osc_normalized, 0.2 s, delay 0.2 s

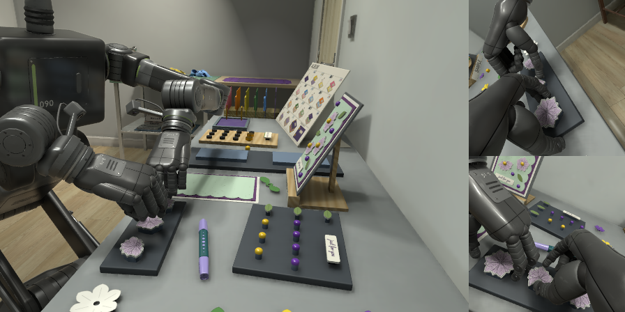R 566 -148 44, 1 39 -92, 87 45 21, 15, tips 15 25 125, 15 65 126, 6 44 74, -10 41 66, -21 39 59. L 524 -76 24, 3 -5 -100, -43 90 -6, 67, tips 15 -6 125, 24 -88 125, 6 -87 125, -10 -40 66, -22 -39 59. Base. Camera 956 -508 325, -50 80 -32, 84 54 3

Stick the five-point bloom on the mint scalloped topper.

[0.004, -0.001, -0.003, -0.045, 0.071, 0.001, 0.75, -0.002, 0.008, 0.001, 0.000, 0.000, 0.000, 0.000, 0.000, 0.000, 0.000, 0.000, 0.000, 0.000, 0.000, 0.000, 0.000, 0.000, 0.000, 0.000, 0.000, 0.000, -0.40, 0.000, 0.000, 0.000, 0.000, 0.000, 0.000, 0.000, 0.000, 0.000, 0.000, 0.000, 0.000, 0.000, 0.000, 0.000, 0.000, 0.000, 0.000]
